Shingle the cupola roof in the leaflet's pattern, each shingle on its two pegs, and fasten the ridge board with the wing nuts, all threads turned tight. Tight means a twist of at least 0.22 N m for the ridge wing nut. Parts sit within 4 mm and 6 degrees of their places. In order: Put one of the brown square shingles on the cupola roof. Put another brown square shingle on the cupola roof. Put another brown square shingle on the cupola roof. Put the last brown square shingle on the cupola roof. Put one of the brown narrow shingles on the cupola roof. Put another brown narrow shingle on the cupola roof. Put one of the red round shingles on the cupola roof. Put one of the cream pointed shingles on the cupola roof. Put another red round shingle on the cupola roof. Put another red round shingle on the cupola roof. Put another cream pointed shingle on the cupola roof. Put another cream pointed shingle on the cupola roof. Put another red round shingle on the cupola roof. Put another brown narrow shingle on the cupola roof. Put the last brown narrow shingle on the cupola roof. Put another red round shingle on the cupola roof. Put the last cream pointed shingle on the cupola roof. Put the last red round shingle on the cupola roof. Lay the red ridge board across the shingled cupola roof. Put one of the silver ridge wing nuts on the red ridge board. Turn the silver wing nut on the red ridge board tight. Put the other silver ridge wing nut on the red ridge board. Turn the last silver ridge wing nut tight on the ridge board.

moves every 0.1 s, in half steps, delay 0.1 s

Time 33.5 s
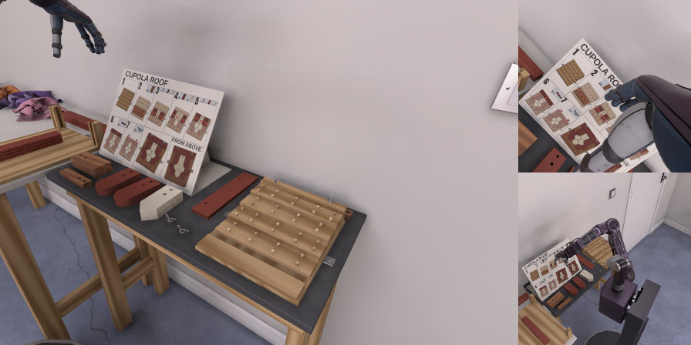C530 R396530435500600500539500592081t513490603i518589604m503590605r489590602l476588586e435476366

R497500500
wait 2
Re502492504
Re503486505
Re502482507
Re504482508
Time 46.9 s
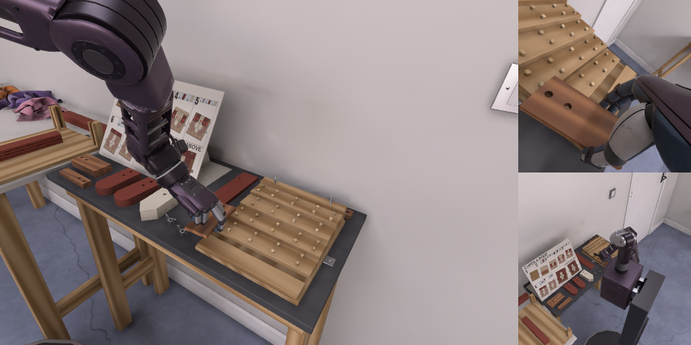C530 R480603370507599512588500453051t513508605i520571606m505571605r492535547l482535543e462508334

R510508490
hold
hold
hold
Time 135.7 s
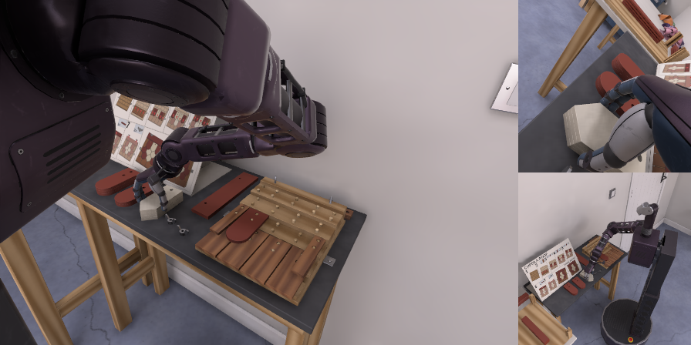C530 R441611397500600500413500548061t512502604i520576605m505576605r492534555l483533550e520544363

Rt500506500i500495500m500495500
Rt500501500i500499500m500495500
Rt500501500m500499500
Rt500506500i500497500m500498500
Rt501512500i499495500m500497499r499500498l500500498
Rt501514499i499494500m500495499
Ri499494500r500500498
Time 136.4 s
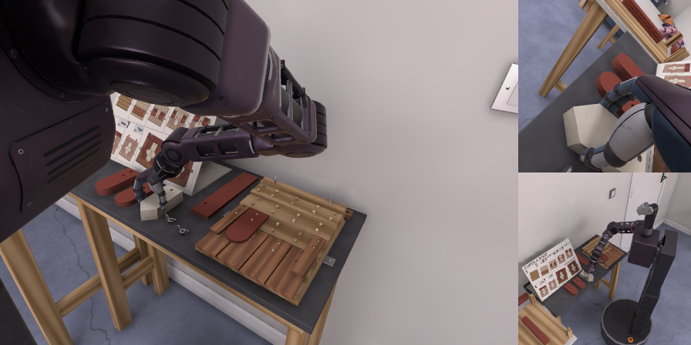C530 R441611397500600500413500548052t512507604i520571605m505571605r492534555l482533549e520544363

Ri500492500m500493499r500500498l501500498
Rt500512499r500500498
Rr500500498l501500498
R497494500
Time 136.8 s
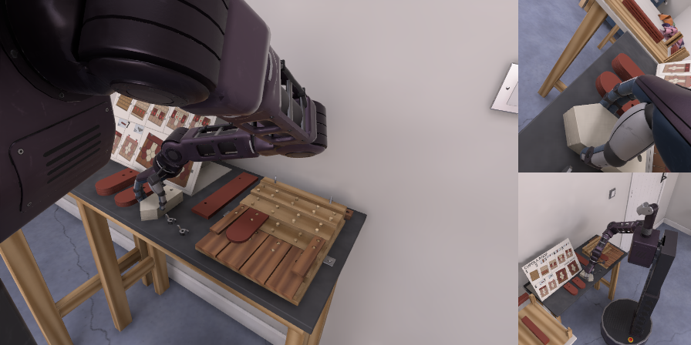C530 R441611397500600500413500548051t513508604i520571605m505571605r492534552l483533547e520544363

R497484500r500500498l500500498
R505468496
R518452491
R540450480498500501500t501513499r500501498l500501499
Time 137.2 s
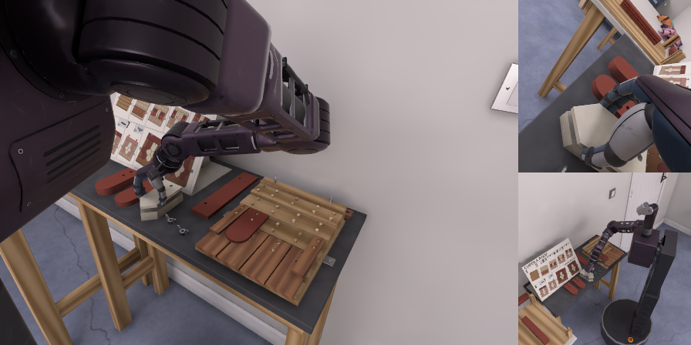C530 R442606397500600500412500548051t512508604i520571605m505571605r492534550l482533545e521543363

R567464469496502501500
R588482459496502501500
R597494455496502501500
R599498453494502502500r500501499l500501499
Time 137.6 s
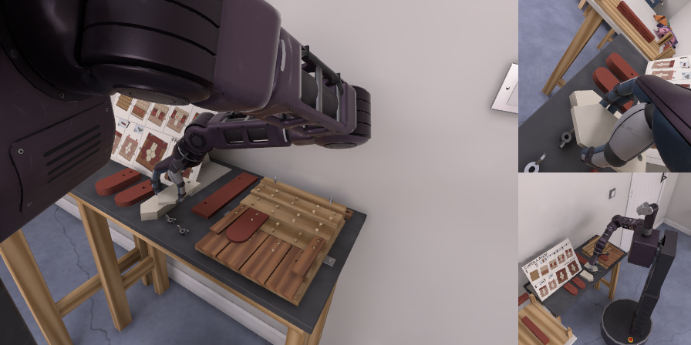C530 R457600390499600499413500549051t512508604i520571605m505571605r492535548l482534544e534536356

R597498455493502503500e564452433
R598500456493504503500e558446432
R597500458493504503500e550448431
R598500456493504503500
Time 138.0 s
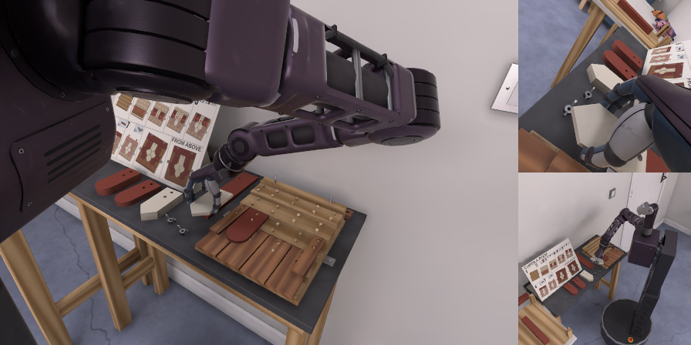C530 R478600381497600494414500552051t512508604i520571605m505571605r492535547l482535543e548527342

R600500455493504503500
R597502455494502502500
R594506457496502501500
R581510463
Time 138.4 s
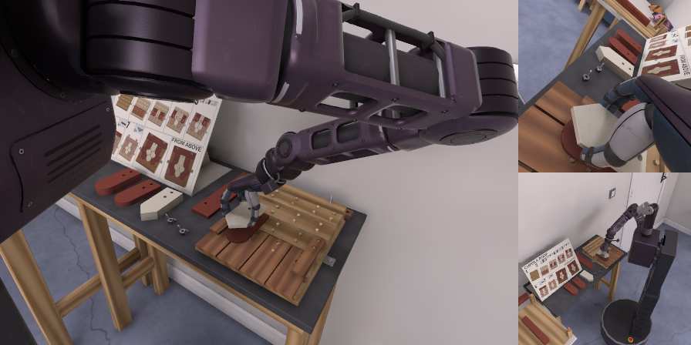C530 R499600372494599490416500554051t512508604i520571605m505571605r492535547l482535543e556519326

R558516473498500501500
R533516484
hold
hold
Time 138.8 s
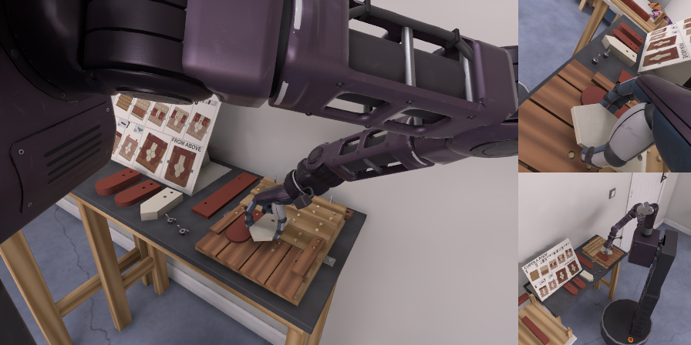C530 R510603367493599489416500554051t512508604i520571605m505571605r492535547l482535543e557517316

hold
hold
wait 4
R497506503497502500500
R497512503497504500500
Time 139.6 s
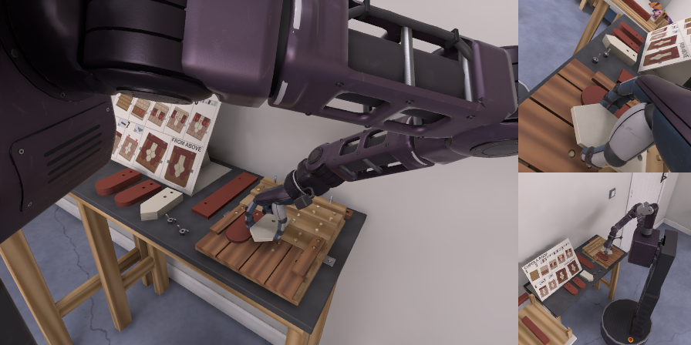C530 R510603367493599489416500554051t512508604i520571605m505571605r492535547l482535543e557517316

R498514501
R499510498
R497508500
R497506500
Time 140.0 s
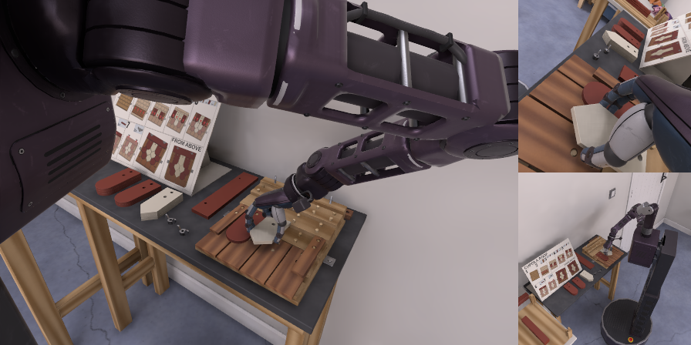C530 R510605367493599488417501555051t512508604i520571605m505571605r492535547l482535543e557519317

R497506500
hold
hold
hold
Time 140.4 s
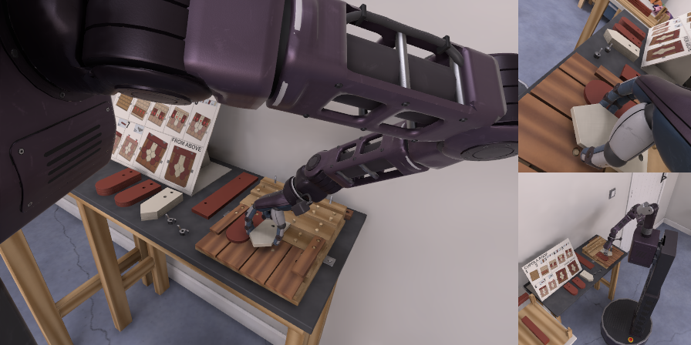C530 R510607367493599488417501555051t512508604i520571605m505571605r492535547l482535543e557519318

R497500500t501506500i499497500m500497500
Rt501500500i500500501m500499500
Rt500498500i500502500m500502500
Rt500496500i500504500m500505500
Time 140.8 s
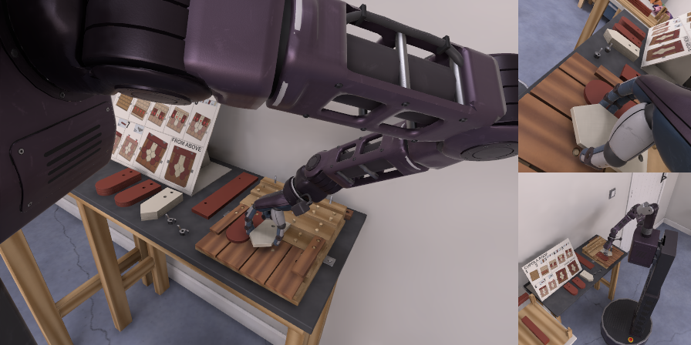C530 R510607367493599488417500555053t513506604i520572606m505571605r492535547l482535543e557519318

Rt500495500i500506499m500506500r500500501l500500501
Ri500504500m500506500r500499504l500499503
Rt500498500r500499503
Rm500503500r500499505l500499504
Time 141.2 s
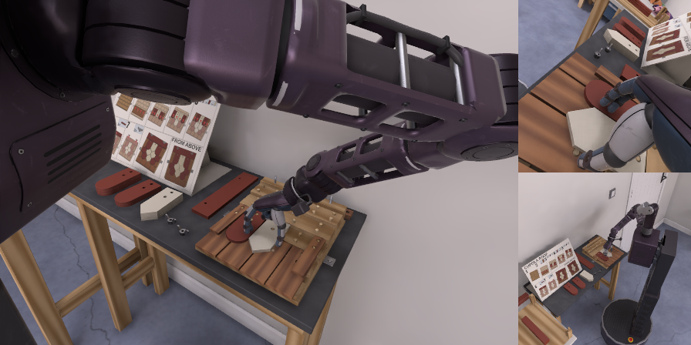C530 R510607367493599488417500555063t513502604i520577606m506577605r492535550l482534545e557519318

hold
Rr500499504l500500502
R498494501l500500501
R498484501m499500500l501499502
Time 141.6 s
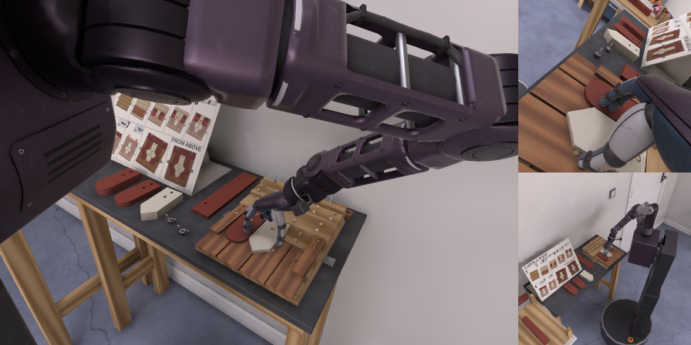C530 R510607367493599488417500555064t512501604i520577606m506579605r492534554l482534548e557519318

R490476503m500498500
R478472508
R455478521m500498500
R428488535502500499500e490506554
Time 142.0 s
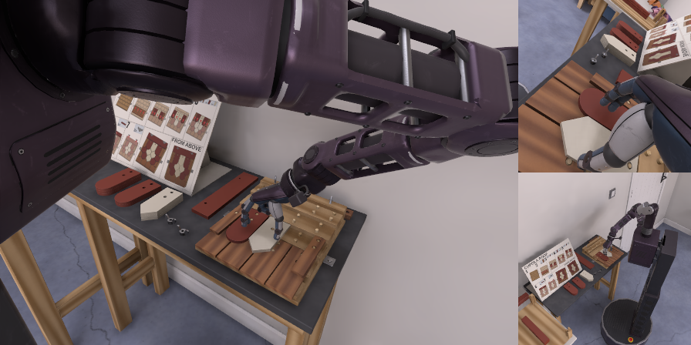C530 R507602368493599488417501555063t512501604i520577606m505578605r492533555l483533550e557518317

R410496545502502499500e482512576
R403498548504502499500
R400500548504502499500
R398498549504502499500
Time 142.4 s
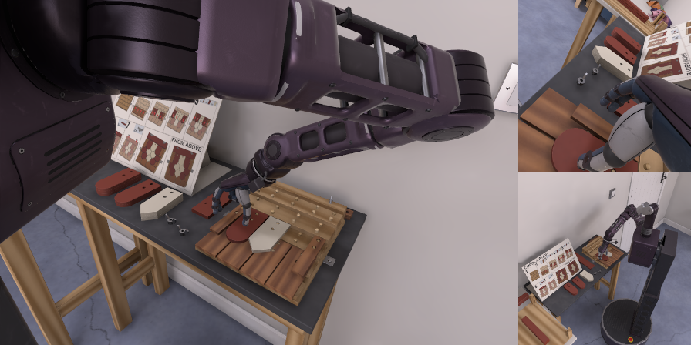C530 R489601377494599490417500556063t512501604i520577606m505577605r492533555l483533550e554520331

R400500548505504496500
R398500549506504495500
R398498549507504497500
R398498549507502497500
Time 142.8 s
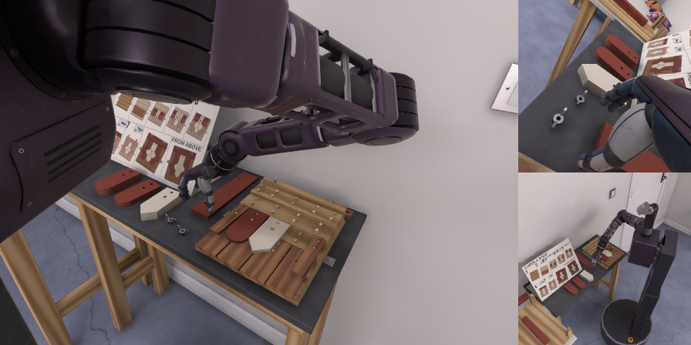C530 R468601388496600493418501557063t512501604i520577606m505577605r492533555l483533550e544529347

R401500547507502497500
R401500547505502496500e422530563
R400498548505502496500e417522562
R398498549506502498500e412520556
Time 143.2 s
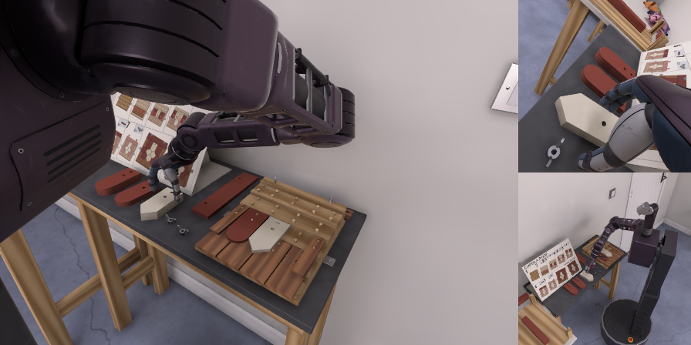C530 R448601398499600497419501558063t512501604i520577606m505577605r492533555l483533550e529538360

R401506547504502499500e408522546
R404520544504502499500e405522538
R419526537
R440526528
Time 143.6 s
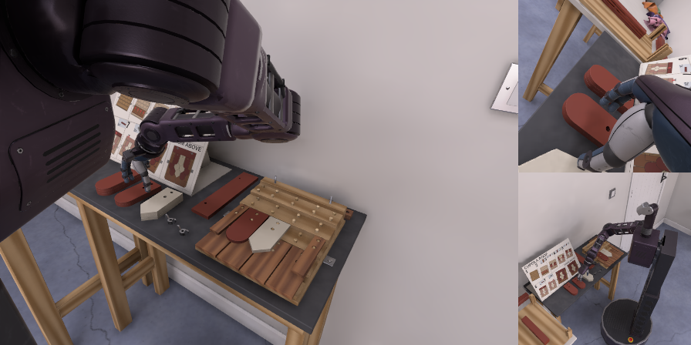C530 R428604408500600499420500560063t512501604i520577606m505577605r492533555l483533550e510542371

R466518515
R485510504
hold
hold
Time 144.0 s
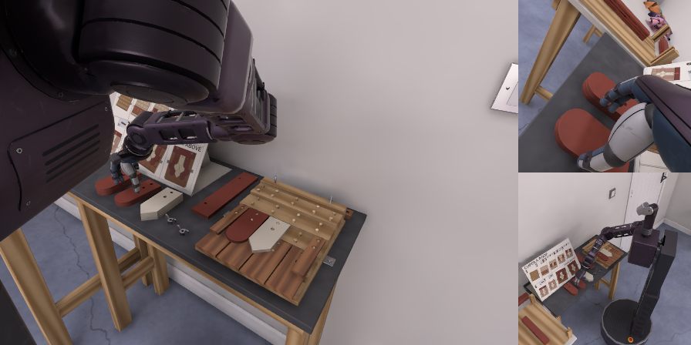C530 R422607411500600500420500560063t512501604i520577606m505577605r492533555l483533550e500544373

hold
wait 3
R502500499
hold
R499500498
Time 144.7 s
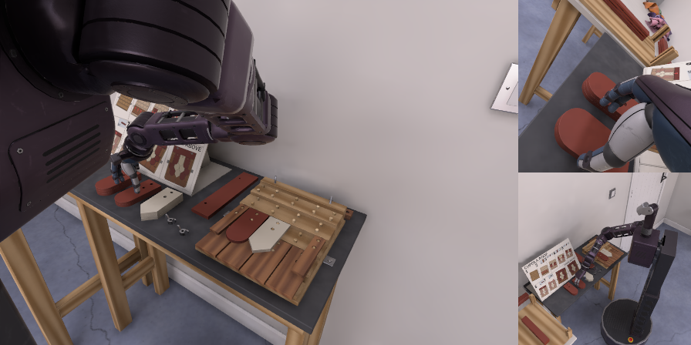C530 R422607411500600500420500560063t512501604i520577606m505577605r492533555l483533550e500544373

hold
hold
R497510497t500501500i500502499
R497518497t500506500i500499500m500497500
R499520498t500501500i500501500m500499500
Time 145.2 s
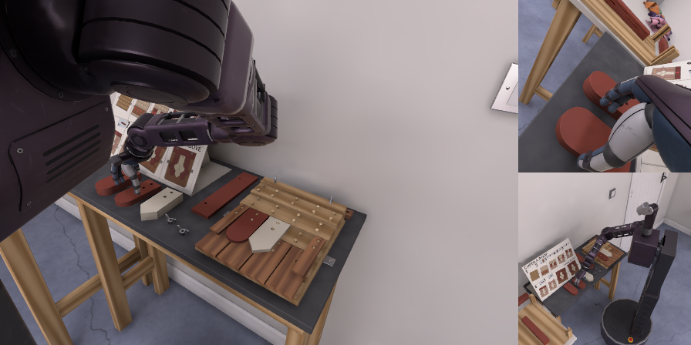C530 R422608411500600500420500560063t512502604i520578605m505577605r492533555l483533550e500545372

R497516500i500499500
R497514500i500499500
R499516498
R499516498
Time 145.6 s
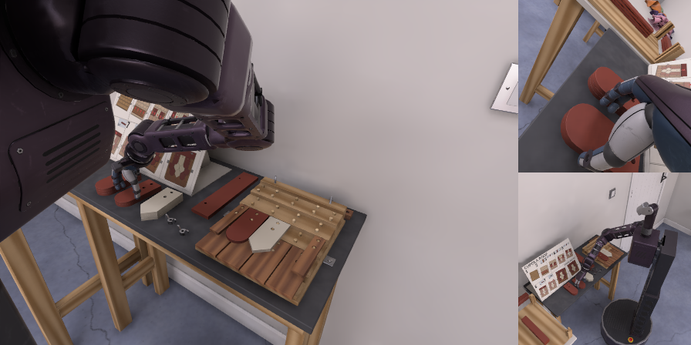C530 R422612411500600500420500560061t512503604i520577605m505576605r492533555l483533550e499547372

R499512498
R500508500
R499506498
hold
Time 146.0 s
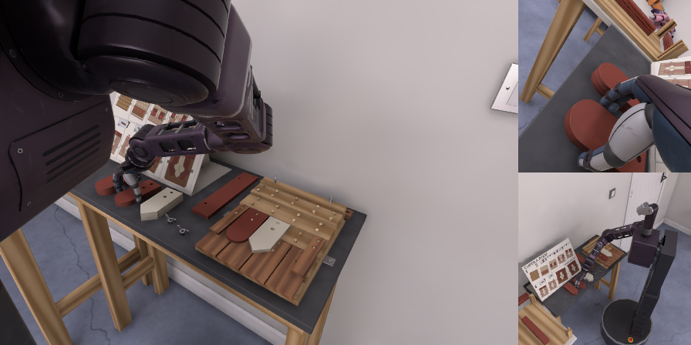C530 R422614411500600500420500560061t512503604i520576606m505576605r492533555l483533550e498548371

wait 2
Rt500505500i500496500m500495500
hold
R498498501t500505500i500496500m500495500
Rt500505500i500496500m500495500
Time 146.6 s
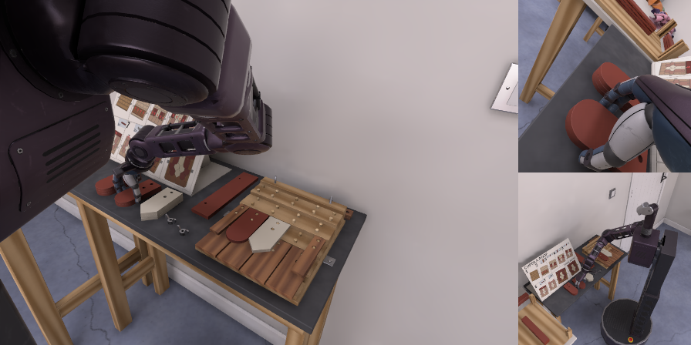C530 R422615411500600500420500560055t512506604i520573605m505573605r492533555l483533550e498548371

R499498498t500499500i500495500m501500500
Rt500501500i499500500
Rt500506500i500499500m500498500
Rt501513500i499497500m499495500r500500498l500500498
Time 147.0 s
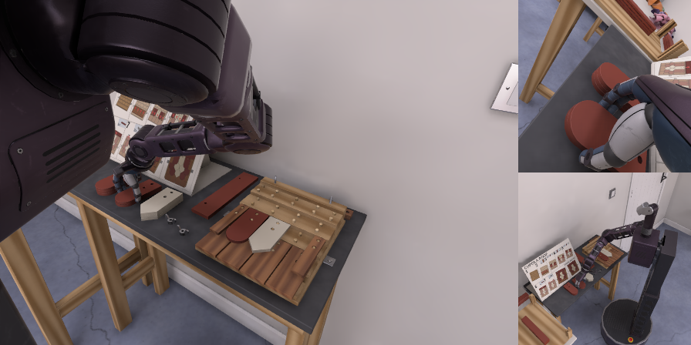C530 R422614411500600500420500560054t512505604i520571606m506572605r492533555l483533550e498548371

Rt501514499i500495500m499493499
Rt501512499i500494500r500500497
Rt500512499i500493500m500493499l501500498
Rr500500498
Rr500500498l501500498
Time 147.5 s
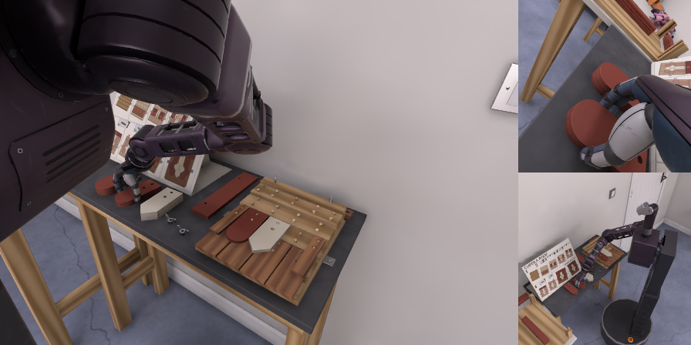C530 R422614411500600500420500560051t513508605i520571606m505571605r492533552l483533547e498548371

hold
R499494498r499500498l500500498
R499482498
R506464495r500501498
R520446489
